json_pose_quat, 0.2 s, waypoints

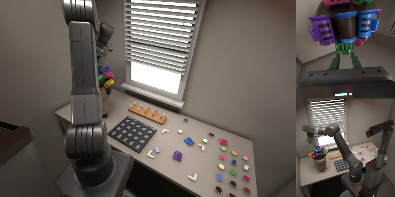R 543 293 330, -39 35 -85, -85 22 48, 35. Base. Camera -204 -259 672, 81 19 -56, 26 -96 6
{"arm": {"position": [0.543, 0.293, 0.330], "rotation": [0.056, 0.564, -0.781, -0.264], "gripper": 0.035}, "base": [0.000, 0.000, 0.000]}

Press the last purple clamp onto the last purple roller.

{"arm": {"position": [0.556, 0.290, 0.352], "rotation": [0.061, 0.566, -0.780, -0.259], "gripper": 0.024}}
